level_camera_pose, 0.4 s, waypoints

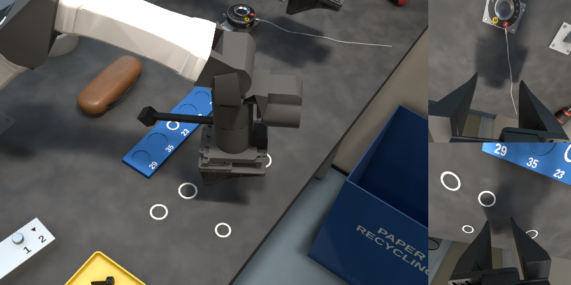R 45 702 481, 13 99 0, 9 -2 100, 38. L 220 638 868, -5 100 2, 49 0 87, 75. Camera 747, 6 79 61, 100 -8 0
R511675370513599500509498600038 L555659467495600502549500587075

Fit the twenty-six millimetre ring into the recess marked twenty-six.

R519679351513599497525500597038
